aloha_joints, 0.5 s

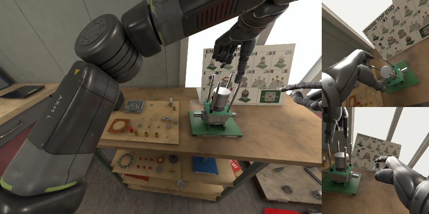R joints -18 117 39 122 -103 25 -111, 528 -193 180, 29 49 -82, 92 9 38, 0, tips 33 78 94, 29 110 121, 5 40 64, -10 38 59, -22 37 55. L joints 132 5 -86 69 80 -104 81, 563 -11 261, 0 1 -100, -93 -36 0, 71, tips 15 12 123, 16 -104 124, 6 -44 75, -10 -41 67, -21 -39 61. Torso joints 169. Base. Head 25 30. Camera 169 36 409, 68 37 -64, 41 -91 -8
[2.311, 0.080, -1.504, 1.204, 1.394, -1.807, 1.407, 0.74, 0.015, 0.012, 0.123, 0.016, -0.104, 0.124, 0.006, -0.044, 0.075, -0.010, -0.041, 0.067, -0.021, -0.039, 0.061, -0.320, 2.036, 0.685, 2.122, -1.805, 0.435, -1.937, 0.00, 0.033, 0.078, 0.094, 0.029, 0.110, 0.121, 0.005, 0.040, 0.064, -0.010, 0.038, 0.059, -0.022, 0.037, 0.055, 0.169, 0.000, 0.000, 0.000, 0.435, 0.525]

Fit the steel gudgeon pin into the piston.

[2.300, 0.273, -1.479, 1.432, 1.411, -1.775, 1.477, 0.52, 0.015, -0.003, 0.125, 0.015, -0.089, 0.126, 0.006, -0.044, 0.075, -0.010, -0.041, 0.066, -0.021, -0.039, 0.059, -0.318, 2.038, 0.686, 2.123, -1.806, 0.436, -1.934, 0.00, 0.032, 0.078, 0.094, 0.029, 0.110, 0.121, 0.005, 0.040, 0.064, -0.010, 0.037, 0.059, -0.022, 0.037, 0.055, 0.169, 0.000, 0.000, 0.000, 0.434, 0.525]
